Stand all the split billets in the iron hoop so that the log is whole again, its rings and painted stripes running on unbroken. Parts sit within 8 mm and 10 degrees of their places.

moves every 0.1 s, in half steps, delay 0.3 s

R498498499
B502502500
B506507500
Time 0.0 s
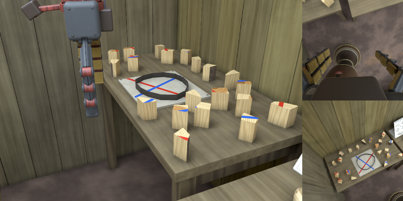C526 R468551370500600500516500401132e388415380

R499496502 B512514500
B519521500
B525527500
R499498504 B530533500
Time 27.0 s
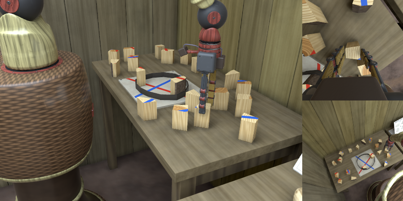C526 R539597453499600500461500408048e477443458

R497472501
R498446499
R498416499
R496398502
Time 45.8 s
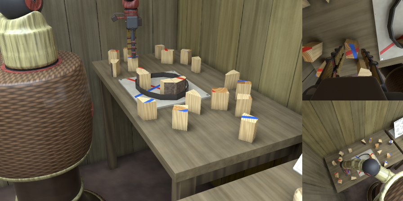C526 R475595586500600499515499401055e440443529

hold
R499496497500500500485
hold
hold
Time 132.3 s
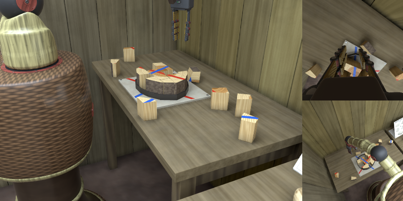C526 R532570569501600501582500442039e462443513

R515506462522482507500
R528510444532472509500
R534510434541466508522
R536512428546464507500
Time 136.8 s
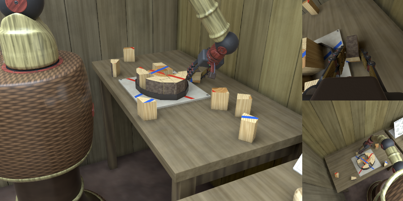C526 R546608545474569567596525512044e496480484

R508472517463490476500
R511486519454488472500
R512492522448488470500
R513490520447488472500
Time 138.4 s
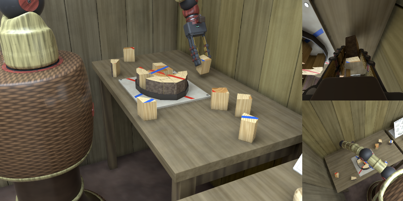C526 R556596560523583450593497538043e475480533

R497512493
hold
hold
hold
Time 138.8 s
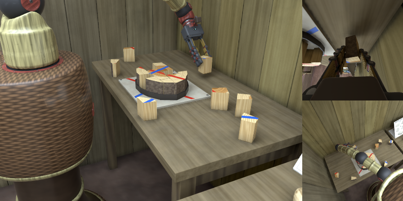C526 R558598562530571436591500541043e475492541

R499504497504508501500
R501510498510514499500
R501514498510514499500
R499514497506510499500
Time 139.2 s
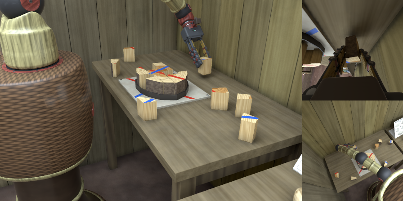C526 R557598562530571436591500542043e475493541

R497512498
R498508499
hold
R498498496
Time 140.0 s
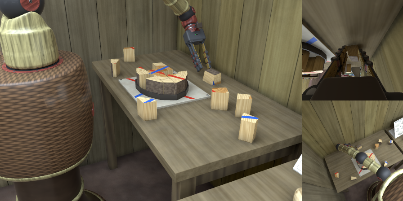C526 R558604562524574437595497533036e477498540

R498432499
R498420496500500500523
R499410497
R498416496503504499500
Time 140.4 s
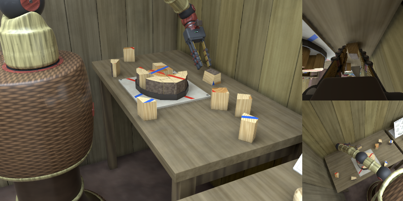C526 R558600562524574437594497533036e477494540

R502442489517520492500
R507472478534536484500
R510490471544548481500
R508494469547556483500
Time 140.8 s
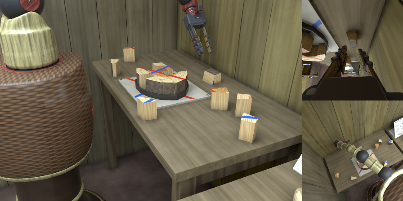C526 R558583562524575438595496532036e475482538

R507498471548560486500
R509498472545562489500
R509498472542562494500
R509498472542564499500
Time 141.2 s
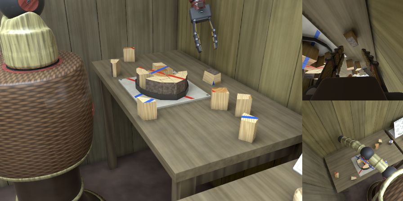C526 R560580557517588455598479496059e476470527

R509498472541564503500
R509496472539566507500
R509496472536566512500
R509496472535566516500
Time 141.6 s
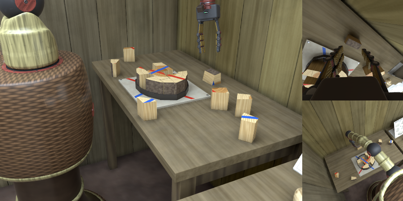C526 R562580551506598479582483446059e479462515

R510500471534566520500
R508498469532566524500
R507498471529564529500
R508496474528562533500
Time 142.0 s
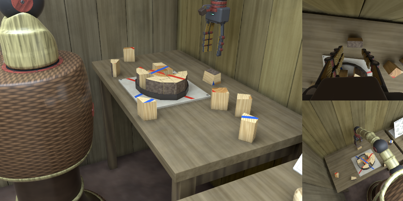C526 R564580546496600506546507411059e483459502

R509498472527562539500
R509496472524560543500
R507498471522556546500
R509496472521554548500
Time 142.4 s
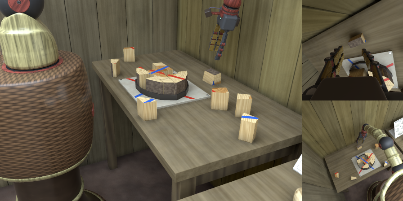C526 R566580540486594532495532405059e489461491

R509496472519552551500
R509496472518550555500
R508502474516544556500
R507514476515534550500
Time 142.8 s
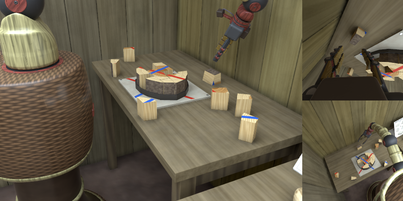C526 R569580534476579556445536425059e497468480

R501540484509520530500
R497566493
R494570501
R496562502
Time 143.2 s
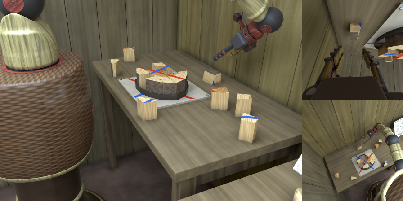C526 R571581529470561574414515452059e504481472

R497546501500500500500
R497532498
R497516498
hold
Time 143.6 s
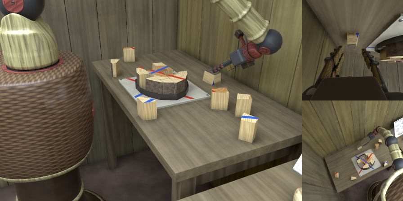C526 R571596529469558575412512455059e507492471

hold
hold
hold
R500496500
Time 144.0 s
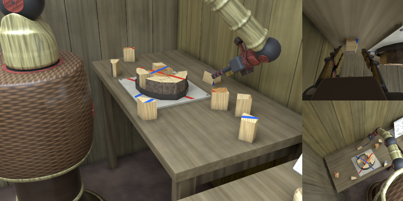C526 R571601528469558575412512455059e508496471

hold
R497496501
hold
hold
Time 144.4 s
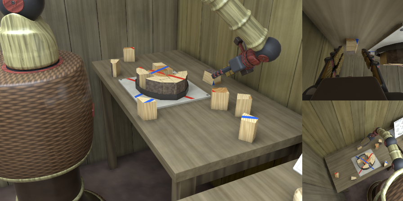C526 R571601529469558575412512455059e508496471

hold
R495502504
R492508512502500501500
R488514521502498501500
R487518527
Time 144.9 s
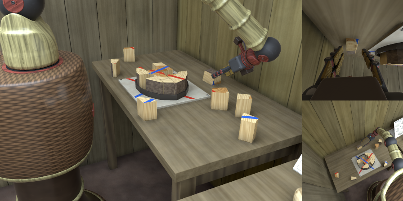C526 R571601529469558575412512455059e508496471

R484520528
R484518528
R485514526
R488512521
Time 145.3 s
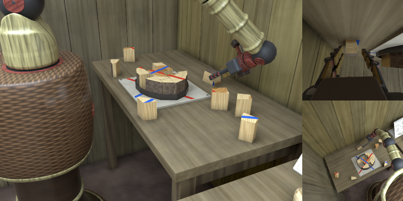C526 R569605534468557575412511454059e509499474

R491510513
R492506509502500501481
R494502506
hold
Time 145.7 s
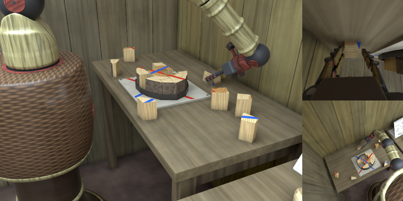C526 R567609539468557575412512454059e508500477

hold
hold
hold
hold
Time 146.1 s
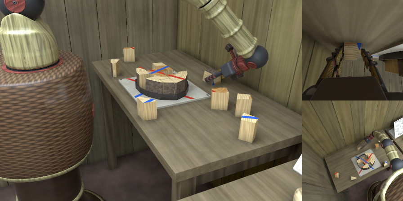C526 R566610541468557576412511454048e508502478

R497496498500500500494
R497492498
R497476498
R498456499497500498500
R500452500483500489500
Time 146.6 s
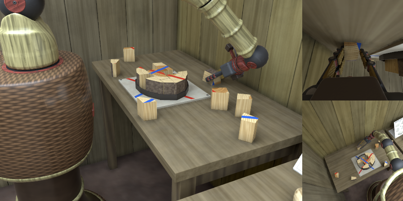C526 R566610541468557576412511454044e508502478

R496462502469500482500
R493474507454500475500
R493484507445500471500
R496486507442500469500
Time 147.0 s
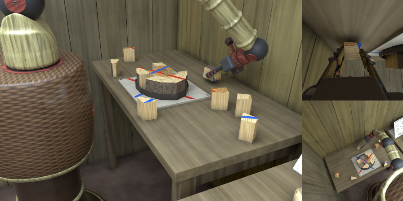C526 R566604541470562573412512454044e506493479

R496488507442500469500
R496488507442500469500
R496486507442500469500
R496486507440500467500
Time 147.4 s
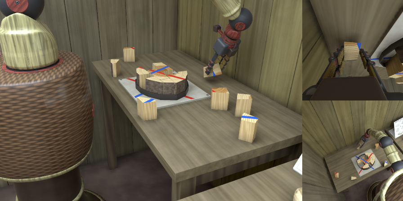C526 R565601542485588544414510450044e496472490

R496484507440500467500
R498484506442500469500
R498484506443500470500
R497484505448500470500
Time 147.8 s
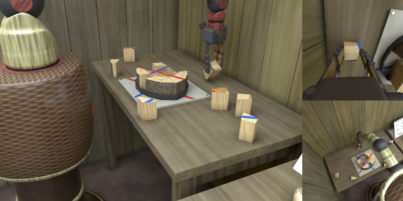C526 R564599544505600503416506446044e486463505

R497488505454500475500
R499500502472500484500
R498514499488500492500
R499512494497500498500
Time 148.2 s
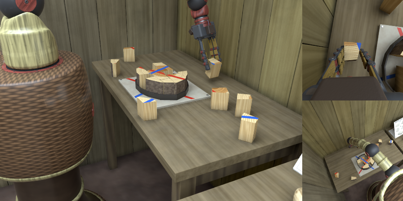C526 R563596546526590464417501444044e479468521

hold
hold
hold
R498504499
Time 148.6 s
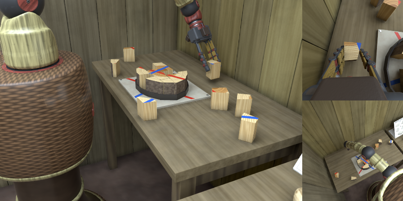C526 R563599546532582452417500444044e478474527

R498512499500502500500
R498516499
R498514499
R498510499
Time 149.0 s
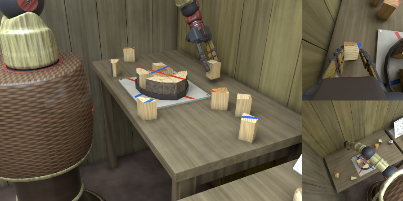C526 R563599546532582453417500444044e478474527

R497506498
hold
hold
hold
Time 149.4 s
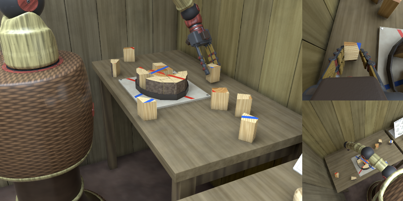C526 R563603546531582452417499445044e479477528

R499496497502500501513
hold
R499496497500500500500
hold
hold
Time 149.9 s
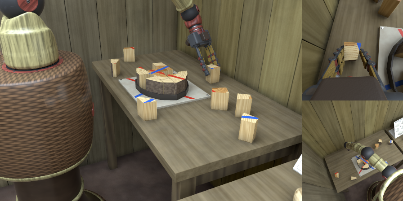C526 R563604546531582452417499445044e479478528

hold
R496490502
R492478509
R485462516
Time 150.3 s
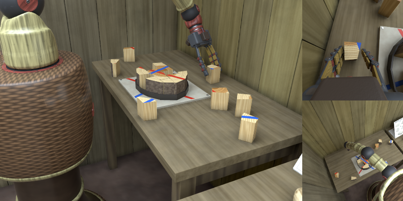C526 R563604546531582452417499445057e479478528

R480450523
R478442526
R478442526
R484444521
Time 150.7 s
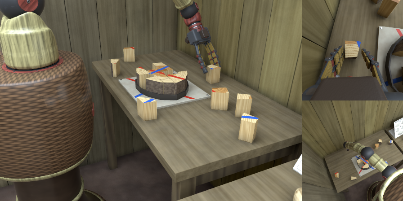C526 R562600548531582452417499444057e477475528

R492448509
R497456498
R498464496
R498476496
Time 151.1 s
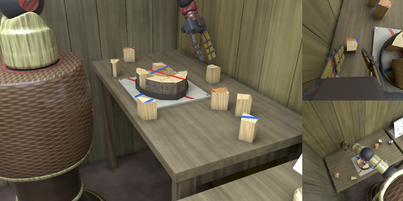C526 R558588554531582453417500444057e473469529

hold
hold
hold
hold
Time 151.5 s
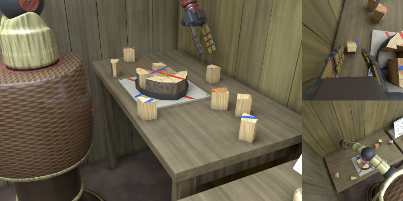C526 R558581554531582453417499444057e471464528

hold
hold
R499496497
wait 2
R498494496
R498496496501496503496
R501498496498480513500
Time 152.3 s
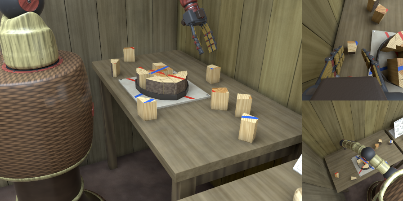C526 R558581554531582452417499445057e472465528

R503498492494460527500
R505498489491438539500
R506502487490420548500
R507504486491412549500
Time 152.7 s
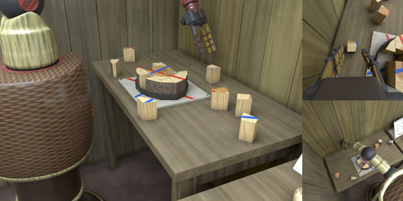C526 R558581554530584454423493436056e472464527

R507502486492410548500
R507500486495408544500
R506500487496406543500
R508500488499406538500
